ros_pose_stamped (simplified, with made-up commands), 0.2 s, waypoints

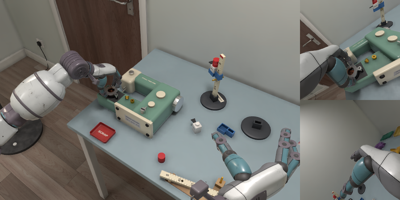R 710 -155 450, 87 47 -15, 49 -86 13, 119, tips 21 -14 152, 30 130 154, 6 130 155. L 901 478 107, 7 -1 -100, -100 1 -7, 50, tips 21 -22 153, 34 -93 154, 9 -92 155. Base. Camera 314 -179 931, 55 41 -72, 58 -82 -2
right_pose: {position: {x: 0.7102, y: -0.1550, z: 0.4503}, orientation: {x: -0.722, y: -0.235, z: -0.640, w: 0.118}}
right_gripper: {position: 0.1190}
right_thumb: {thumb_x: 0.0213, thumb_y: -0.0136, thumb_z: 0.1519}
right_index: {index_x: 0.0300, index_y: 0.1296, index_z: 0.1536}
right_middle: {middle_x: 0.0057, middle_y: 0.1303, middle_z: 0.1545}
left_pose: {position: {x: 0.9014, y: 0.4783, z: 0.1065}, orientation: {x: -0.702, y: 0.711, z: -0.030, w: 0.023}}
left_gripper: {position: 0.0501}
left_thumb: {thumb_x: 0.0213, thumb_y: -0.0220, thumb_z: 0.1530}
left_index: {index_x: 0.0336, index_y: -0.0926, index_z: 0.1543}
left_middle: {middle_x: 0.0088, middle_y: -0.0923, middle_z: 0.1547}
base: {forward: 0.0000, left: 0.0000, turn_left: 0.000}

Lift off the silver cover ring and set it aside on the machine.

left_pose: {position: {x: 0.9017, y: 0.4776, z: 0.1226}, orientation: {x: -0.697, y: 0.716, z: -0.030, w: 0.024}}
left_gripper: {position: 0.0360}
left_thumb: {thumb_x: 0.0223, thumb_y: -0.0359, thumb_z: 0.1510}
left_index: {index_x: 0.0328, index_y: -0.0860, index_z: 0.1534}
left_middle: {middle_x: 0.0087, middle_y: -0.0847, middle_z: 0.1522}
base: {forward: -0.0001, left: -0.0001, turn_left: 0.000}
